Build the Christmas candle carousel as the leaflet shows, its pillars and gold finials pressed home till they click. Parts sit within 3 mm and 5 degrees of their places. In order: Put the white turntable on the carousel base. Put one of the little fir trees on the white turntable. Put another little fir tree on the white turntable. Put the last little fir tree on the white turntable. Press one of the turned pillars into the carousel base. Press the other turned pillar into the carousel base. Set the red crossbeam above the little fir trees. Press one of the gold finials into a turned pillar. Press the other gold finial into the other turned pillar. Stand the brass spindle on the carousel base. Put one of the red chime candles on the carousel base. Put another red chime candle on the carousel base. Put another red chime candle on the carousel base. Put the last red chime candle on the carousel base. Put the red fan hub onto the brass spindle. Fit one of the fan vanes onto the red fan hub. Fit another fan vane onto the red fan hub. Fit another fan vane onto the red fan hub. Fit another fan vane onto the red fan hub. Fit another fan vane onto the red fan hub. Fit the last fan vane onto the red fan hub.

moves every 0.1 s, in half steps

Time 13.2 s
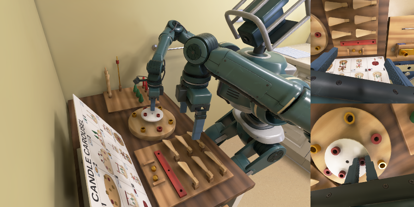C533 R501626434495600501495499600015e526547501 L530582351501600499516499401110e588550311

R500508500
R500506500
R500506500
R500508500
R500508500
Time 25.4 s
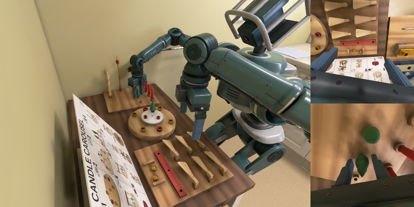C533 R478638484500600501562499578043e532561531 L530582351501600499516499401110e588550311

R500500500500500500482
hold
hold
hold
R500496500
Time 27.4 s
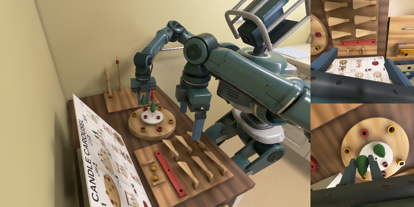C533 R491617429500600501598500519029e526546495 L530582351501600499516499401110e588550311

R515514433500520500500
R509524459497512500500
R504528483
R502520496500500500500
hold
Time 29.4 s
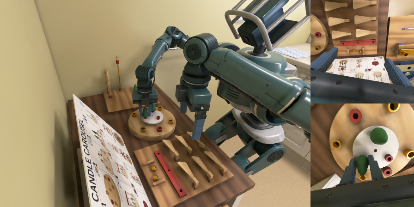C533 R492627422500600501599500512029e524552486 L530582351501600499516499401110e588550311

R500504500
hold
hold
hold
R500500500500500500511
hold
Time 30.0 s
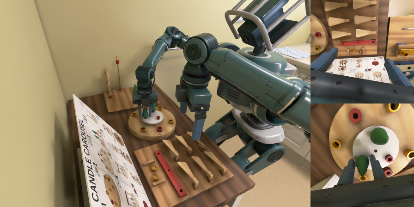C533 R492627422500600501599500512039e523552486 L530582351501600499516499401110e588550311

hold
hold
R500488500
R500470500e508480500
R500452500
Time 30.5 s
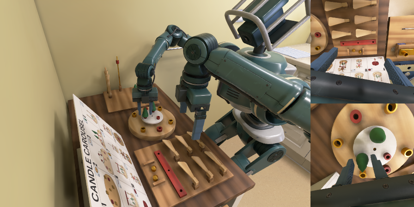C533 R492623422500600501599500512040e524550486 L530582351501600499516499401110e588550311

R500440500 L500500500
R497438508
R492442521503502500500
R486458545506504500503
R479476573511508501500
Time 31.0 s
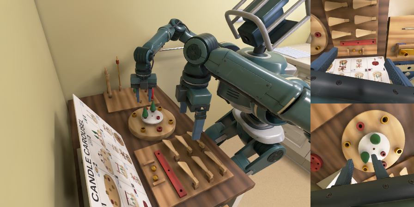C533 R490609429499600504600500509043e527544490 L530582351501600499516499401110e588550311

R472494595515510502500
R469504603517512501500e508492541
R469510606518512500500e507496537
R469514606518512500500e504502537
R471518605518512500500e501508537
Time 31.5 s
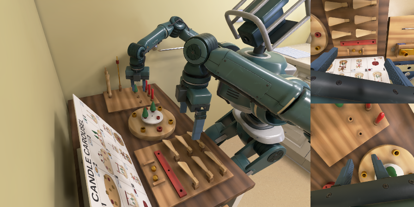C533 R482611457500598520600500498043e528542501 L530582351501600499516499401110e588550311

R471518605518510500500e496522541
R471520605518510500500e496526541
R472524603518512500500e495532539
R475528598517512498500e494534535
R480532591516510497500
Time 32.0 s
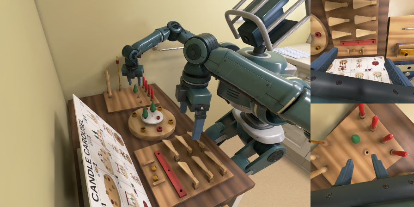C533 R474617484505594535599500488043e527550512 L530582351501600499516499401110e588550311

R485532573513506499500
R492532548e499526523
R496522525503502500500e499528520
R498510510
hold
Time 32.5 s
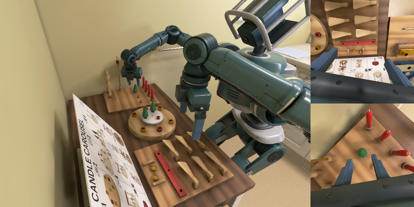C533 R473623494506592539599500485043e527556517 L530582351501600499516499401110e588550311

hold
hold
R501512504
R501526510
R502534514
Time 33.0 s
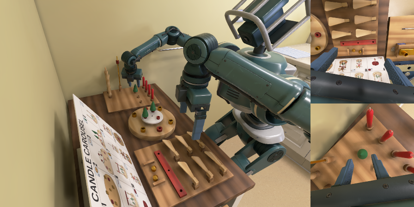C533 R473627495506592539599500485043e526557518 L530582351501600499516499401110e588550311

R503534516
R503534516
R502536514
R501532513e499526514
R501522510e501526516
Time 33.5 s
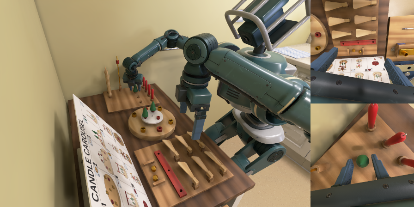C533 R473635499506592539599500485043e526562521 L530582351501600499516499401110e588550311

R503512506
hold
hold
R499500499500500500482
hold
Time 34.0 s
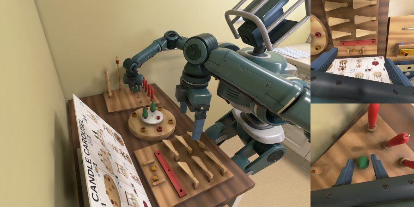C533 R473636499506592539599500485037e526564522 L530582351501600499516499401110e588550311

R500500500
hold
hold
hold
R500496500500500500493
R500482500500500500504
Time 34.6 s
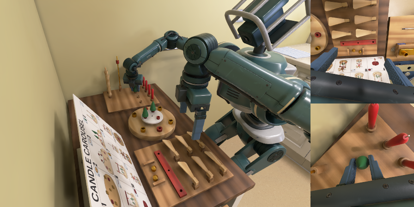C533 R473636499506592539599500485029e526564522 L530582351501600499516499401110e588550311

R504466502500498500500
R517450501500494500500
R533440497500488500500
R548434478500478500500
R556434458500470500500
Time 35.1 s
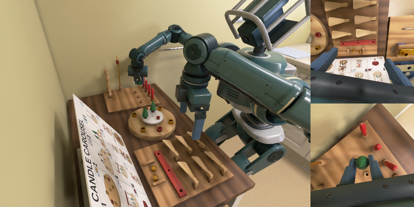C533 R481621496500592539600501498029e531556527 L530582351501600499516499401110e588550311

R560446438501466499500
R558460424501466499500e505466485
R553474412499466499500e496470469
R550482406499466499500
R547490403500464500500
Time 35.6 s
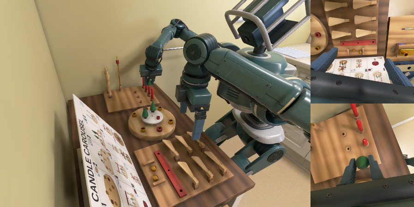C533 R496612474488592538595500530029e532548523 L530582351501600499516499401110e588550311

R545496403500464500500
R543500402499466499500
R541502399499466499500e484486428
R538504399500464500500
R534506397500464500500
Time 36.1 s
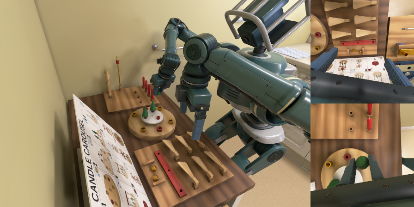C533 R508612447476591532580500560029e528544504 L530582351501600499516499401110e588550311

R527512395499466499500
R518516398499468499500
R503522408500472500500
R490528423499480501500
R483530451499488501500
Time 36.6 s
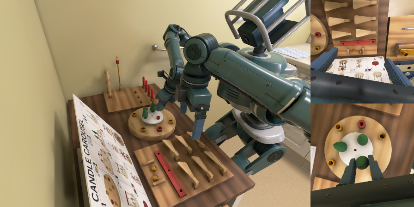C533 R509618423469592526563500578029e525548482 L530582351501600499516499401110e588550311

R484528477
R489518494
hold
hold
hold
R500500500
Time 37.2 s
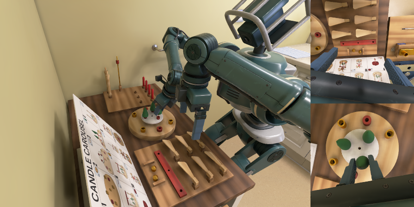C533 R508621422468591525562500578029e525551480 L530582351501600499516499401110e588550311

R499504499
R497508497
R499510499
R500508500
R500508500
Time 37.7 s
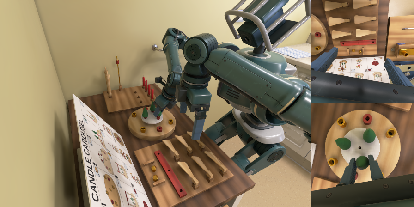C533 R507623421468591525562500578029e524552479 L530582351501600499516499401110e588550311

R500508500
R500506500
R500506500
R500508500
R500508500
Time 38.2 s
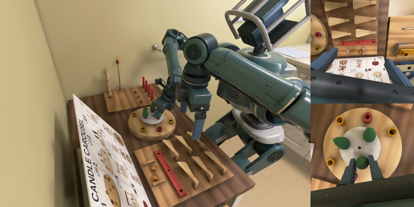C533 R507625421468591525562500578029e524553479 L530582351501600499516499401110e588550311

R500508500
R500506500
hold
hold
R500500500500500500511
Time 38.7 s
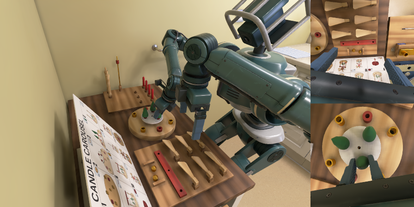C533 R507626421468591525562500578029e524554479 L530582351501600499516499401110e588550311

hold
hold
hold
R501498499
R506482495
R512462489e510474493
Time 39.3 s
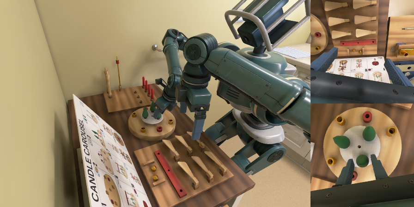C533 R508624420468591525562500578040e524553478 L530582351501600499516499401110e588550311

R516448488
R513444491
R491452511501498501500
R464464535504496504492
R442478558507494507500
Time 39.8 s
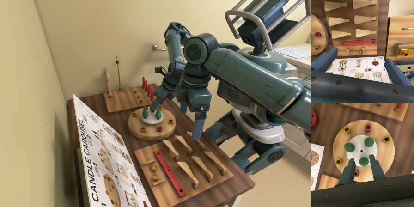C533 R505611424466590526561500580032e526546481 L530582351501600499516499401110e588550311

R427490571508492509500
R421496577508490512500
R421500577509490513500
R421502577509490513500
R421504574508490512500
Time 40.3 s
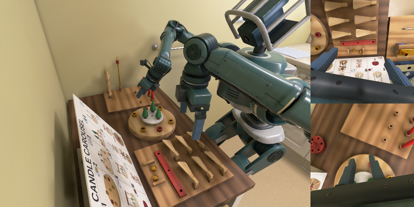C533 R484611444454584529553500585032e526546497 L530582351501600499516499401110e588550311

R421504574508490512500
R420506575509492513500e505506544
R420506575508492515500e506506540
R418508574506490513500
R420510572506490513500
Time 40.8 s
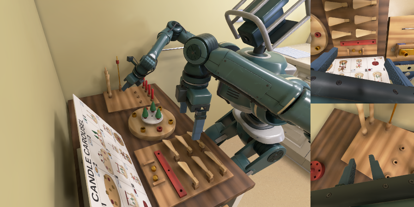C533 R461613464442576530546499589032e527549510 L530582351501600499516499401110e588550311

R421512571506490513500
R424514565506492513500
R430518557505494509500
R447520543503496506500
R465518526501498504500
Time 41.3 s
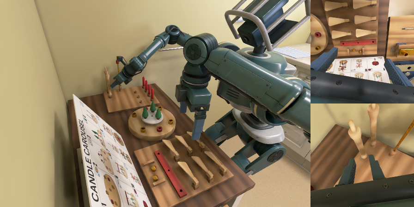C533 R444617479435570530541499591032e526555516 L530582351501600499516499401110e588550311

R482510510
R496504501
hold
hold
R488512505
R477524510
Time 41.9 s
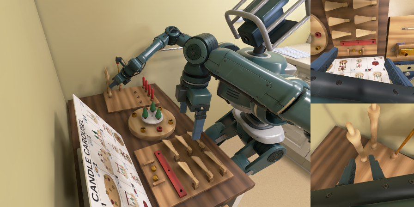C533 R441619480434569530540499591032e526557516 L530582351501600499516499401110e588550311

R471532513
R471532513e492536500
R473528511e492538500
R478524512e494524497
R488512505
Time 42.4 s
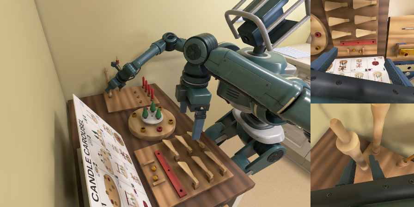C533 R434627484434569530540499591032e523565514 L530582351501600499516499401110e588550311

R496502501
hold
R500500500500498500468
hold
hold
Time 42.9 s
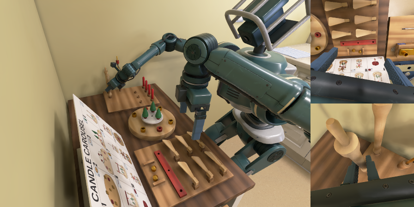C533 R433627484434569529540499592016e523565514 L530582351501600499516499401110e588550311

hold
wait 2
R500498500
R500484500
R501468499
R510458493500498500500
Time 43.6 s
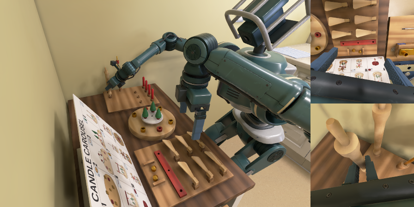C533 R433624484434569529540499592015e523564515 L530582351501600499516499401110e588550311

R523456484500492500500
R544458465500482500500
R565464450500472500500
R577472442499466499500
R581480440499464499500
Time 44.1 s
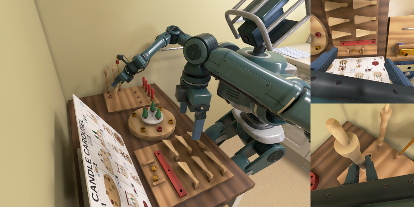C533 R447613474429569516521499598015e529556523 L530582351501600499516499401110e588550311

R584486438500464500500
R585488436500464500500
R587490435500464497500e518482516
R585492436500464497500e514484509
R585498436500464500500e511490509
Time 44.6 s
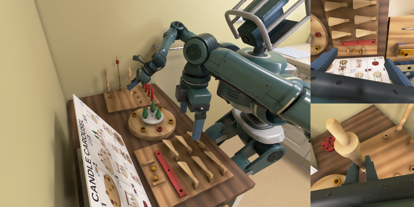C533 R470610457429570492488499599015e534552529 L530582351501600499516499401110e588550311

R584502438500464500500e505496506
R575512446500470500500e499498499
R563522454499476499500
R541530471500486497500
R518532487
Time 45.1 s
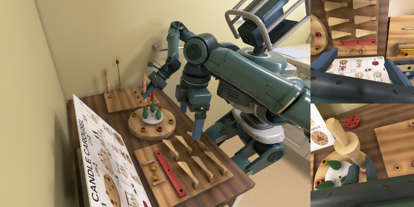C533 R488614444433570475464499593015e533552528 L530582351501600499516499401110e588550311

R504522496
hold
hold
hold
hold
R499504501
